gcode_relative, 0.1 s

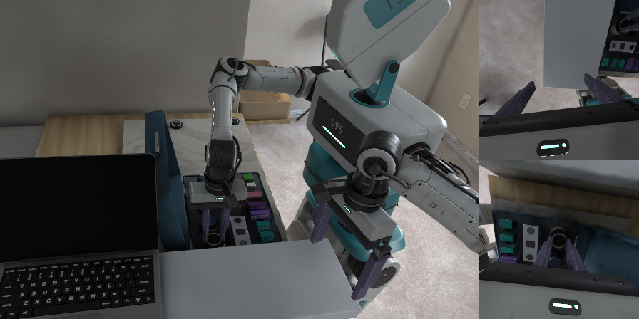R 481 39 974, 1 1 -100, 97 -22 0, 31. L 348 319 1148, 0 0 -100, 0 -100 0, 128. Base. Camera 770 664 1749, -38 -70 -61, -91 40 10

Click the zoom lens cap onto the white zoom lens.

T1 G91 G1 X-0.6 Y0.7 Z6.7
